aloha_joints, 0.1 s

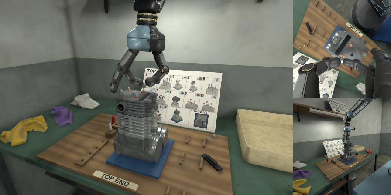R joints 59 29 59 100 -23 68 -122, 654 -149 297, -3 5 -100, -61 79 6, 6, tips 0 -16 158, 30 95 177, 0 13 160, -30 97 176. Torso joints 455. Base. Camera 204 -407 442, 82 45 -35, 48 -88 -1
[1.026, 0.501, 1.023, 1.747, -0.402, 1.184, -2.124, 0.04, 0.000, -0.016, 0.158, 0.030, 0.095, 0.177, 0.000, 0.013, 0.160, -0.030, 0.097, 0.176, 0.455, 0.000, 0.000, 0.000]

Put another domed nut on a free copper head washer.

[1.025, 0.502, 1.021, 1.752, -0.404, 1.177, -2.121, 0.00, 0.000, -0.010, 0.155, 0.030, 0.094, 0.177, 0.000, 0.004, 0.156, -0.030, 0.097, 0.176, 0.455, 0.000, 0.000, 0.000]
